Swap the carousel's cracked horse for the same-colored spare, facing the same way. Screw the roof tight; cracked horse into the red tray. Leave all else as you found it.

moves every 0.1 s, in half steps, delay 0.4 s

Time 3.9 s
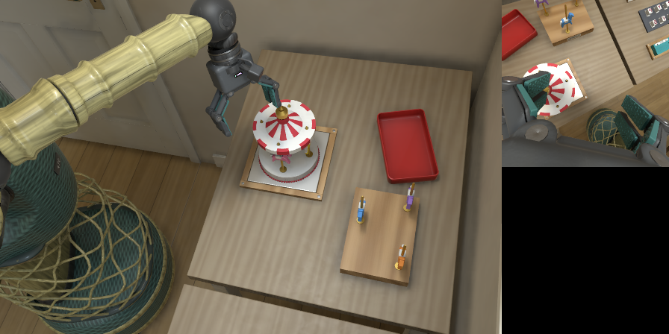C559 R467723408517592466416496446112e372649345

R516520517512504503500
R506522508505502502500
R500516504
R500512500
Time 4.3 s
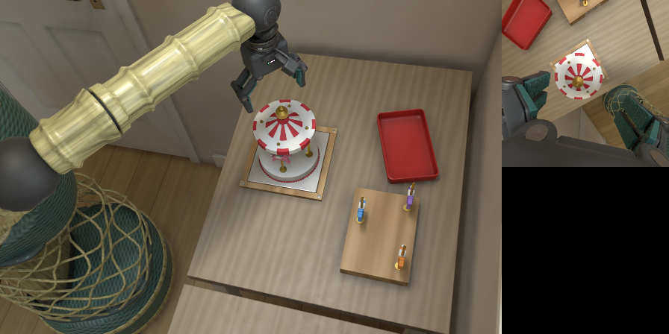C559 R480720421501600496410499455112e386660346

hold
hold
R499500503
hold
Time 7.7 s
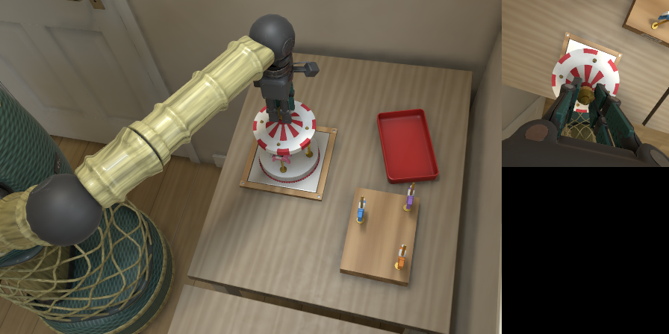C559 R483739423500600499487499401025e398676337

R500498500503398501500
R500498500503396501500
R500498500503398501500
R499498498503398501500
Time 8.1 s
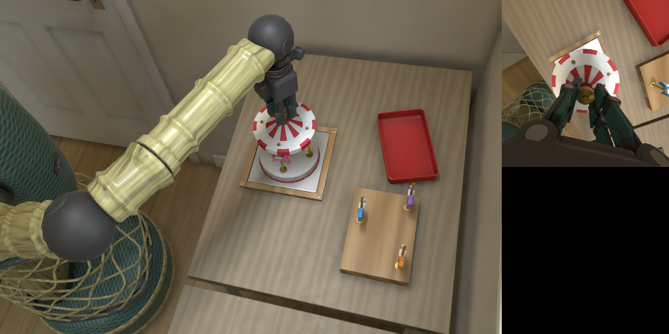C559 R483739423500600499560499420025e402683333

R499498498503398501500
R499498498502398499500
R499498498502396499500
R499498498502398499500
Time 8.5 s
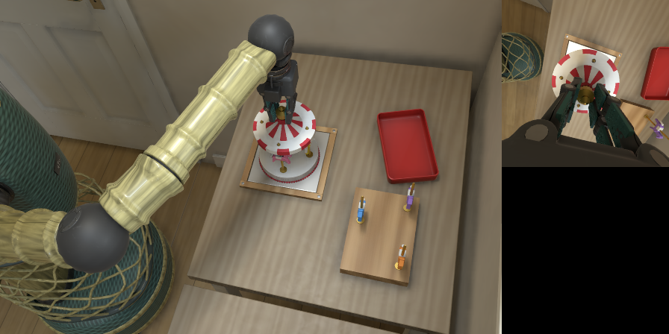C559 R483739423500600499597499475025e406690331

R500496500502398499500
R500496500502398499500
R500494500502398499500
R499492498502396499500
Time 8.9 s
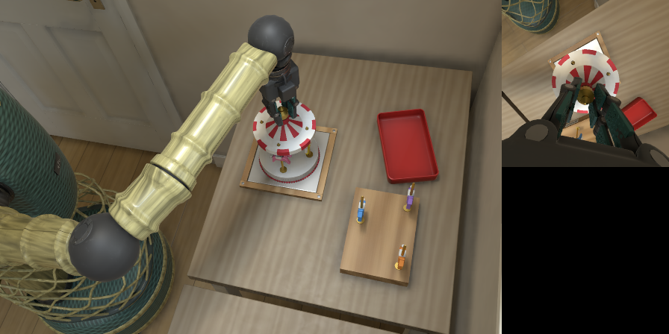C559 R483739423500600500581500558025e408696329

R499492498502396499500
R500494500502406499500
R500494500502440499500
R498494501500478500500
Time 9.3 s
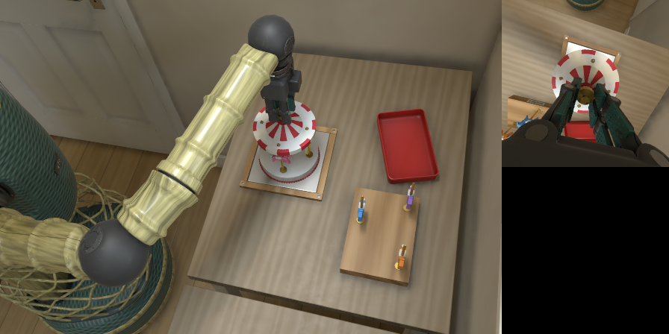C559 R483739423500600499528500596025e411701328

hold
hold
R498498501500500500500
hold
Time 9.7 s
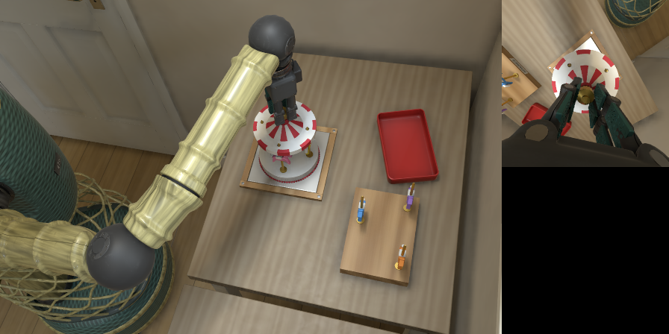C559 R483739423500600500463500593025e412705328

hold
hold
R500500500500500500500
hold
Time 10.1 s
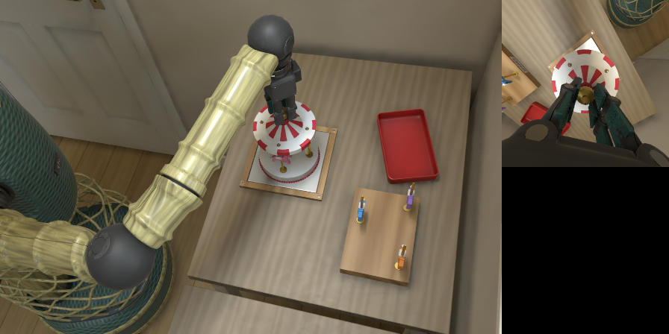C559 R483739423501600499463501593025e412705328

hold
R499498498
R499498498500500500512
hold
hold
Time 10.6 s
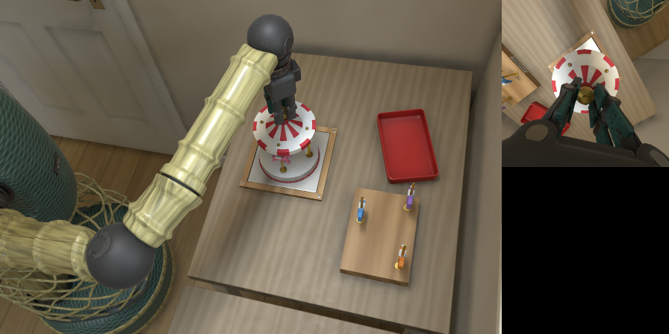C559 R482739423501600499463501593025e412705328

hold
hold
R499500503503528501500e487472499
R500496500503572501500
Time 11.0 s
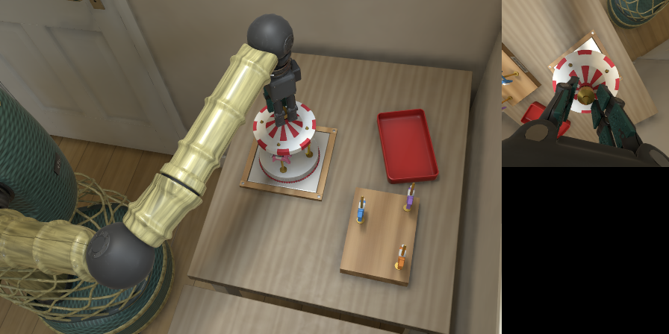C559 R483739423501600499463502593037e412705328

R498492501501598502500
R501498502499604503500
R501500502498604501500
R498500501498604501500
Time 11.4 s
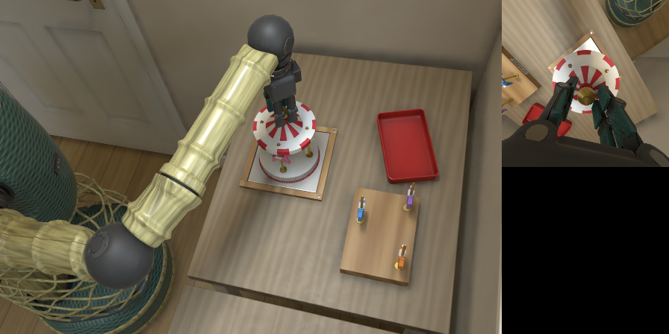C559 R483739423501600499465501594037e411702328

R496498502500604500500
R501500502500604500500
R501500502498604501500e483466512
R498500501499604503500
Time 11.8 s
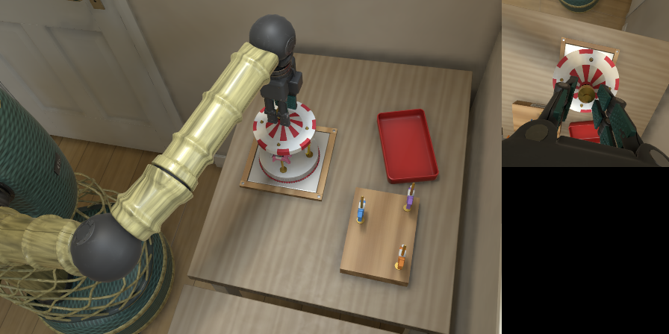C559 R483739423500600500545500589037e408696329

R498498501500606500500
R500500500498604501500
R501500502498604501500
R499500503498600501500
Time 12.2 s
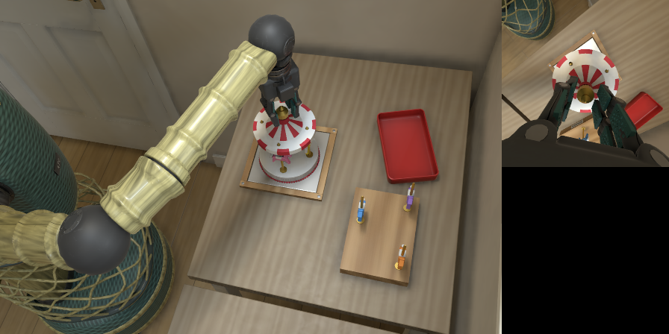C559 R483739423500600500595500532037e405690331

R498498501500596500500e488478507
R498498501500596500500
R501500502498604501500
R499500503499608503500
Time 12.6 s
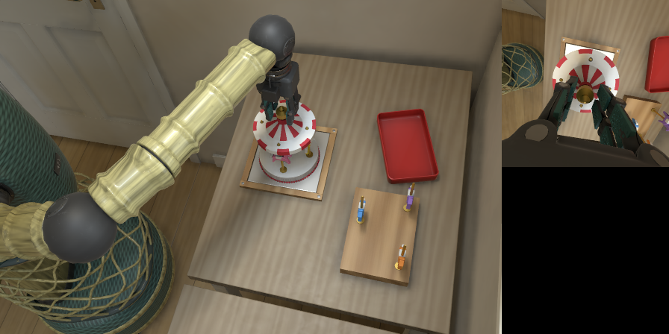C559 R483739423500600500589500455037e402683333

R499500503498610501500
R499500498498608501500
R498500501498608501500
R499500503498610501500
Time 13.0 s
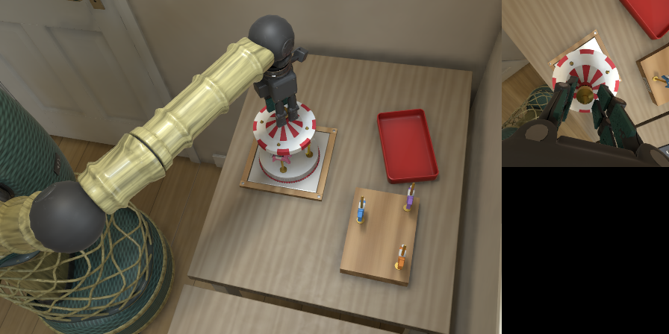C559 R483739422500600500544500410037e399677336

R499500503498612501500
R501500502498610501500
R501500502498610501500
R499500503498608501500
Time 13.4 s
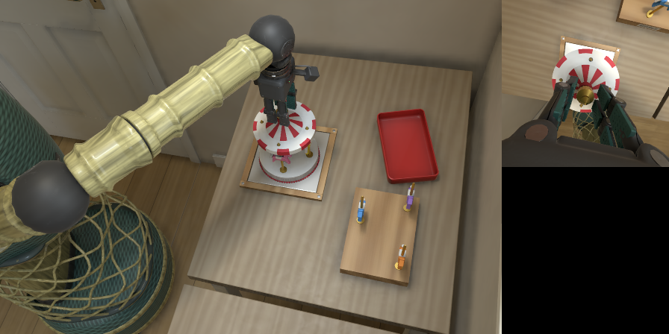C559 R483739422500600500464500407037e394670342

R498500501498608501500
R498500501498582501500
R500498500500536500500
hold
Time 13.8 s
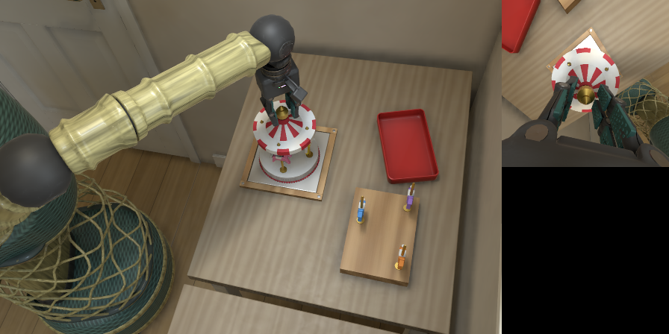C559 R483739423500600500403500475037e389662350

R500502500500500500463
hold
R499500503
hold
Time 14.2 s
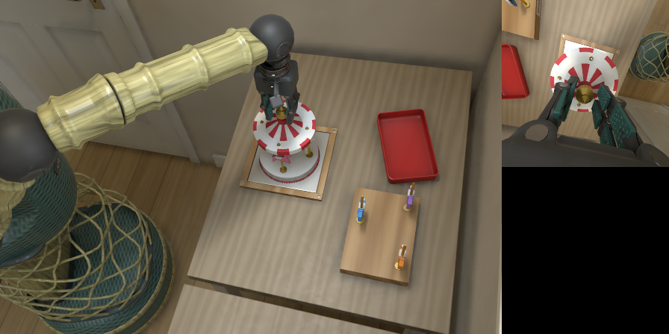C559 R482739423500600500405500531037e385657357

hold
R500498500500472500500
R500498500502426499500e531538445
R499498498502398499500
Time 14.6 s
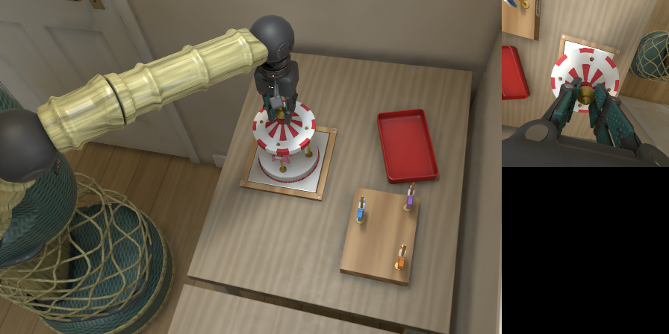C559 R483739423500600500405500532025e385657357

R501496497502390499500
R500496500502388499500
R500496500502388499500
R499496498504390498500
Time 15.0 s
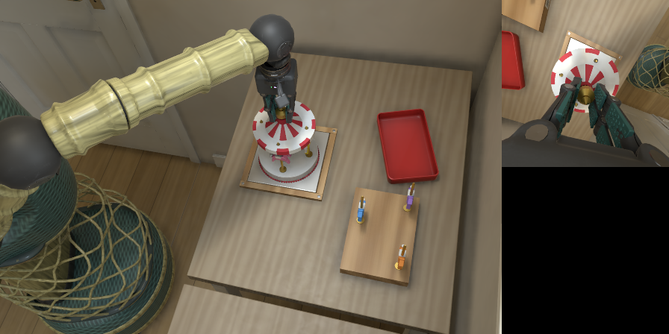C559 R483739423500600499400500507025e387660352

R500496500504390498500
R502496499502388499500
R502496499502390499500
R500496500504394498500
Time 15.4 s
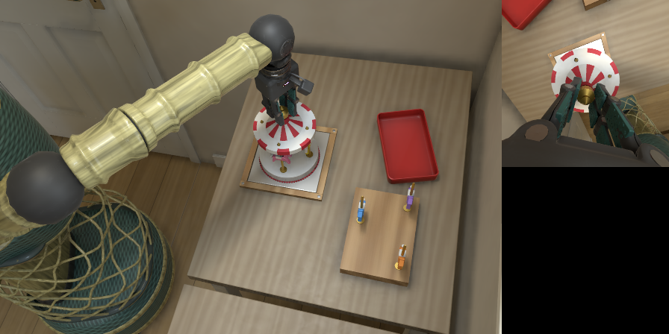C559 R483739423500600499428499430025e394669343

R500496500504402498500e510520483
R500496500504406498500
R500496500502400499500
R500494500502394499500
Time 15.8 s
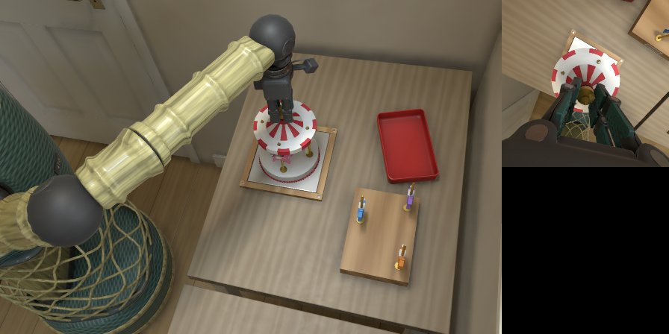C559 R483739423499600499503499400025e399678337

R500494500504394498500
R500494500504394498500
R500494500502394499500
R500494500502394499500
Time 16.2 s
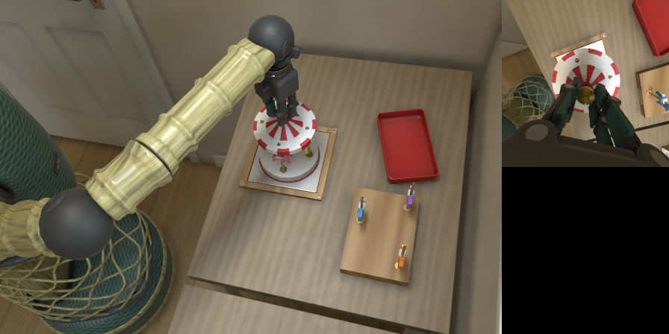C559 R483740423500600499570499429025e402683333

R497494499502396499500
R497494499502396499500
R500494500502396499500
R500492500502396499500
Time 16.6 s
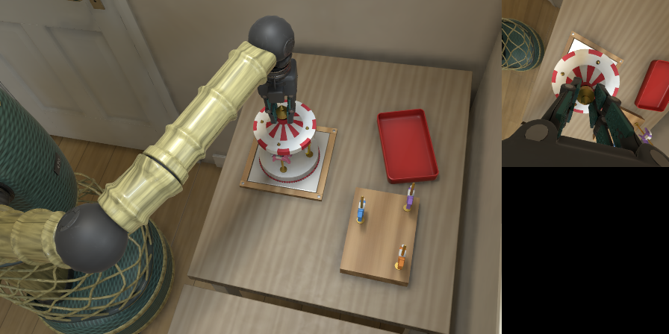C559 R483740423500600500600500501025e406690330

R498492501502394499500
R498490501501394497500
R498490501501394497500
R498490501502396499500
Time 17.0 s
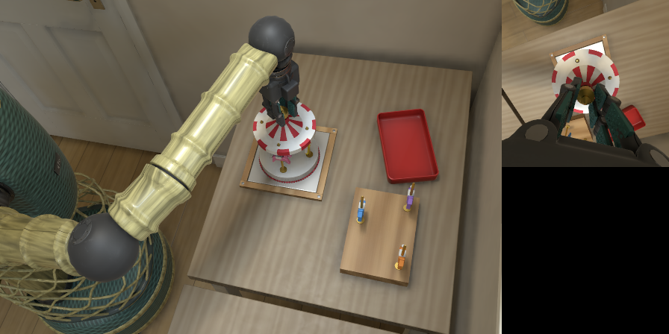C559 R483739423500600500570500572025e409696329

R497492499500422500500
R497492499500464500500
hold
hold
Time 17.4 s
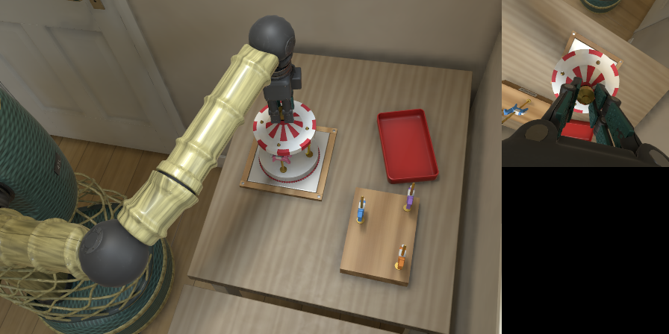C559 R483739423500600500497500600025e411701328

R498498501500500500500
hold
hold
hold
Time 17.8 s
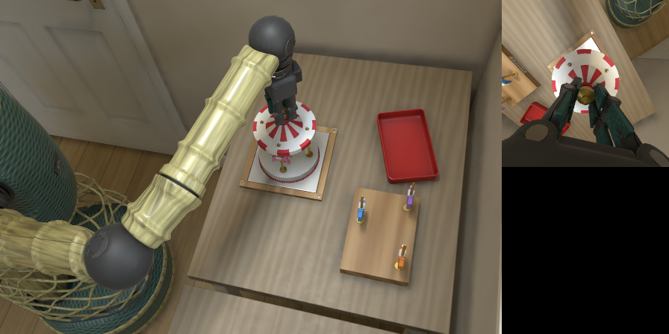C559 R483739422500600500463500593025e412704327

hold
R498498501500500500500
hold
R500498500
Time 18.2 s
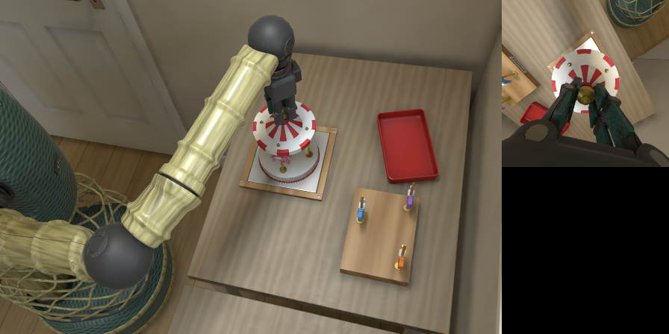C559 R483739423500600500463500593025e412704327

hold
R499498498500500500512
hold
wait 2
R499500503501514502500e494484502
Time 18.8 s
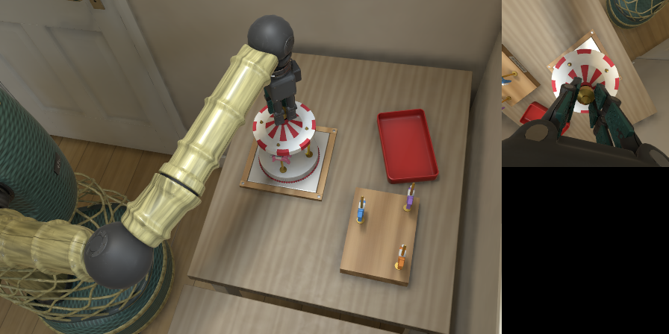C559 R483739423500600500462501593025e412704328

R499496503501554502500e483458507
R500492500498590501500
R498494501498602501500
R501500502500604500500
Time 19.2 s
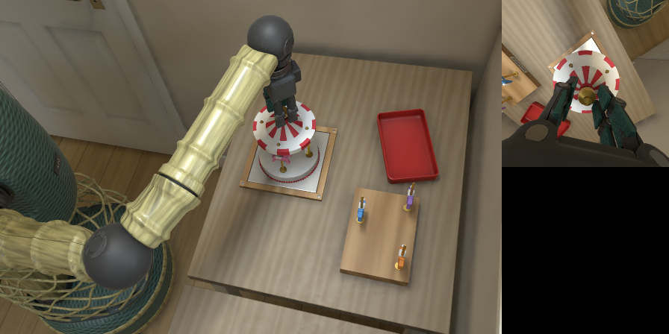C559 R483739422501600500463501593037e412704327

R501500502500604500500
R498498501498604501500
R499498503498604501500
R498500501499604503500
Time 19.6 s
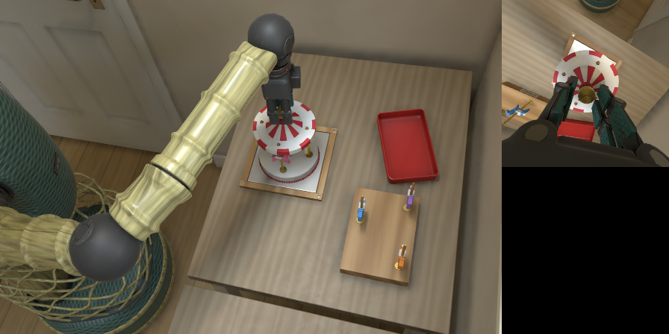C559 R482738423500600500509500600037e408696329

R500500500501604502500
R500500500500604500500
R499500503498606501500
R497500503498608501500
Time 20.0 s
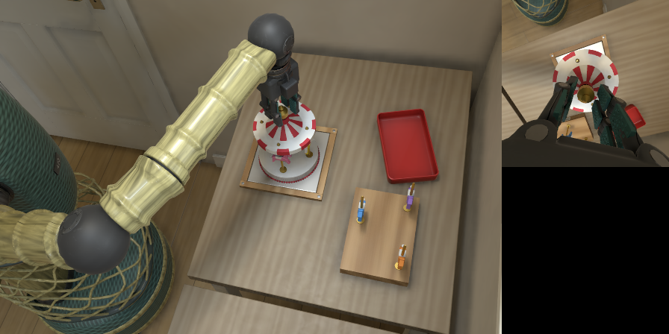C559 R483738423500600500583500556037e406690330

R499498503498604501500
R500498500498598501500e488480512
R500500500498596501500
R500502500498600501500
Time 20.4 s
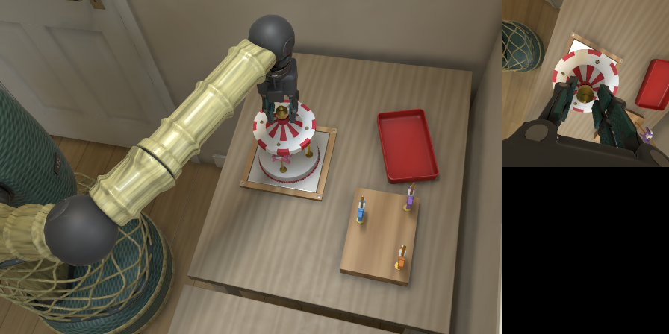C559 R483739422500600500598500480037e402684333

R499498503500608500500
R497498503500610500500
R499500503498608501500
R501502502499608503500
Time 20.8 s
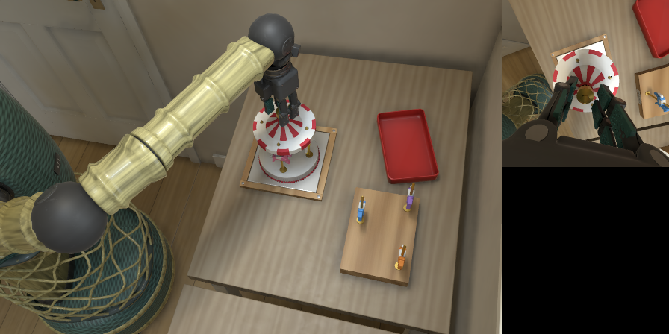C559 R483739422500600500557500418037e399678336

R500500500498610501500
R500500500498610501500e472458540
R499498503498610501500
R499500503498610501500
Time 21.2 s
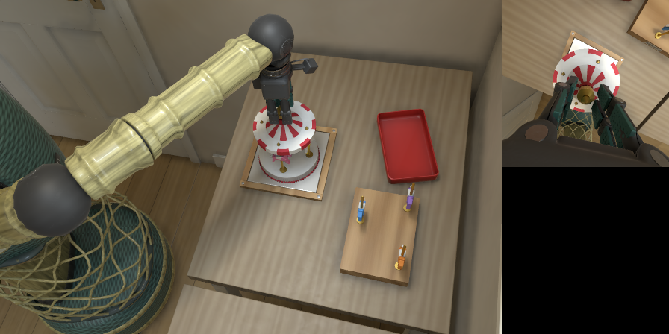C559 R483739423500600500479500402037e395671341

R499502503498608501500
R498500501499608503500
R500500500498594501500
R500500500498550501500
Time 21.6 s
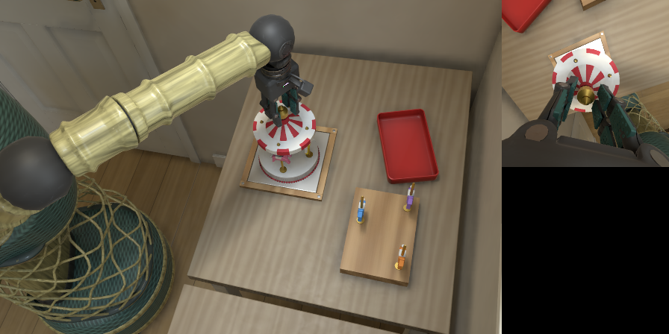C559 R483739422500600500419500441037e389662349

R501500502500514500500
hold
R500498500500498500463
R498498501
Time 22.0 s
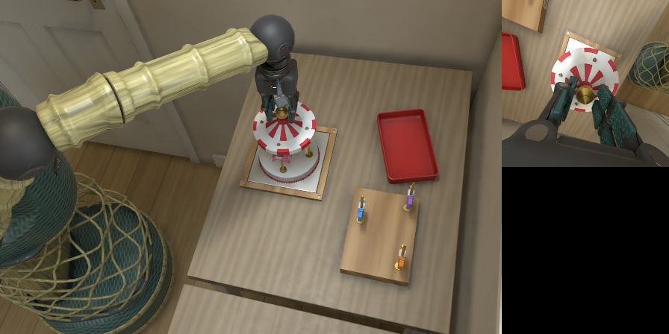C559 R483739422500600500403500526037e384656359

hold
hold
R498500501500484500500
R498500501500442500500
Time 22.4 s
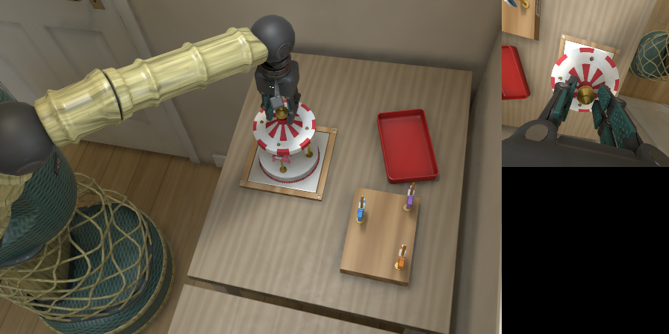C559 R483739423500600500405500532034e383656360

R498500501502404499500e534540438
R499498498502390499500
R501498497504390498500
R500498500504390498500
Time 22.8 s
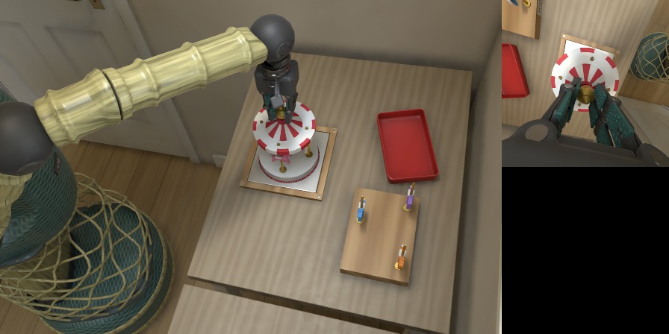C559 R483739423500600500404500527026e384656359

R500498500502388499500
R502496499502388499500
R500496500504390498500
R500496500504390498500
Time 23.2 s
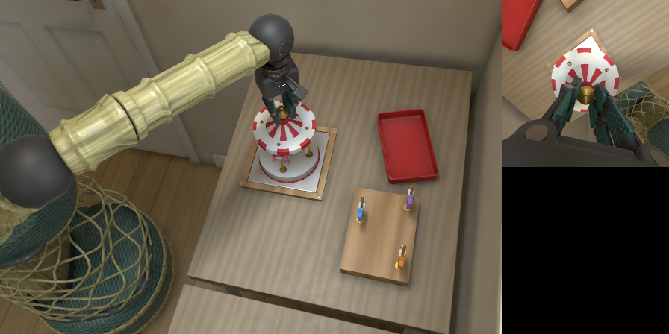C559 R482739423500600500412500453025e390664347

R500496500504390498500
R500496500502390499500
R500496500502394499500e514526483
R500496500504400498500e510518487
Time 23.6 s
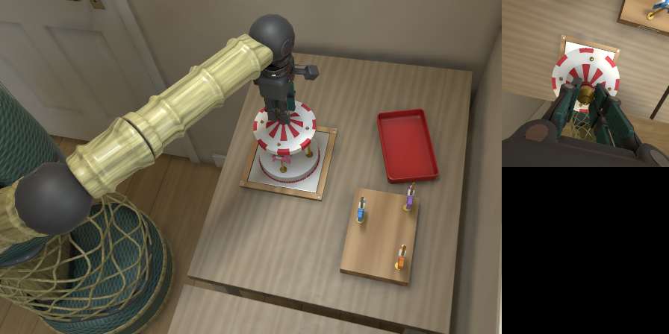C559 R482739422500600499476499403025e396673339

R500496500504404498500
R500496500504404498500
R500496500502398499500
R500496500502396499500
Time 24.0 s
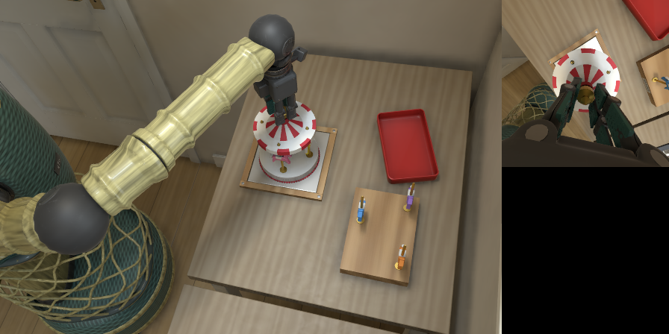C559 R483739422500600499555500416025e400680335

R500494500502396499500
R500494500502396499500
R500494500502394499500
R498494501502394499500
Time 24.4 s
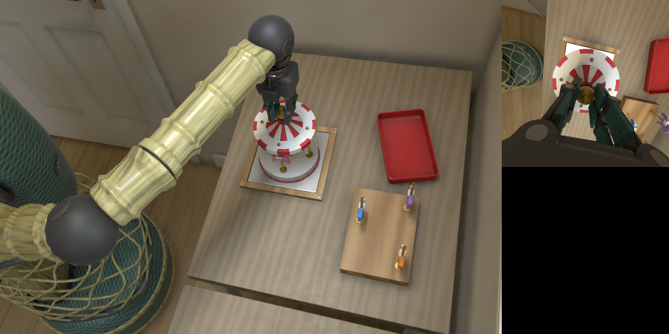C559 R483739422500600499597500475025e403686332

R498494501502396499500
R498492501502396499500
R498490501502396499500
R498490501502394499500
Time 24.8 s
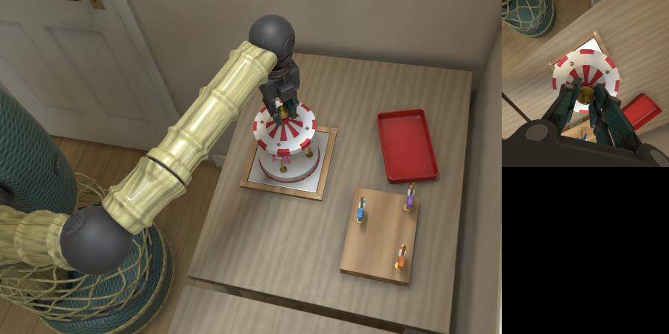C559 R483739423500600499585500552025e407692330

R497492499503396501500
R498492501502412499500
R498492501502452499500
R498492501500486500500
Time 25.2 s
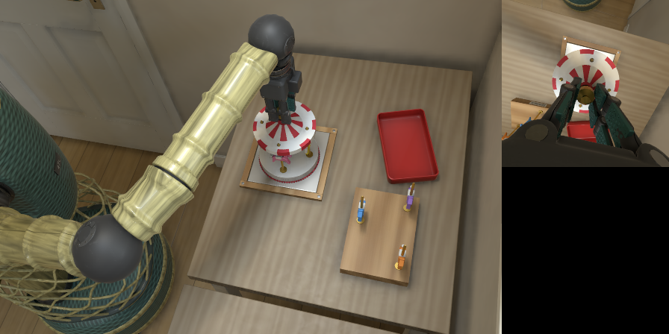C559 R483739423500600499533501595025e409698328

hold
hold
R498498501500500500500
hold
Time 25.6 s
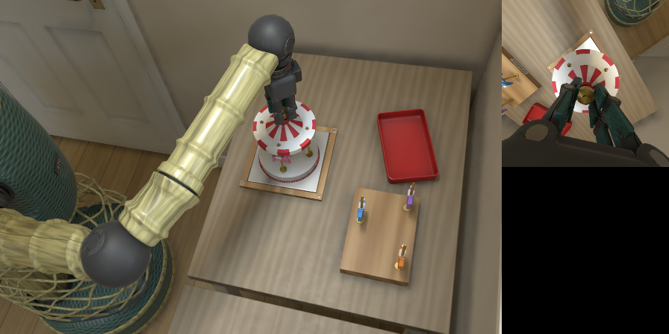C559 R483739423500600500464500593025e411702328

hold
hold
hold
R498500501500500500500
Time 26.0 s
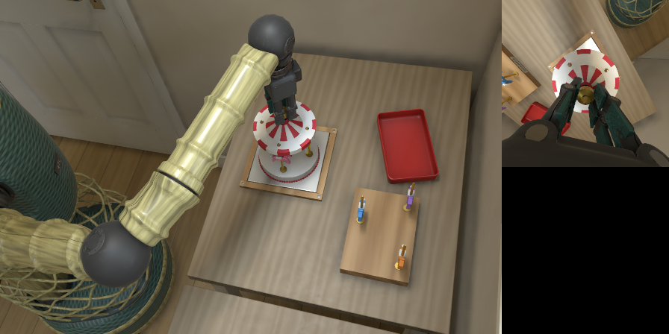C559 R483739423500600500463501593025e411702328

hold
R500498500
R499498498
R499498498500500500512
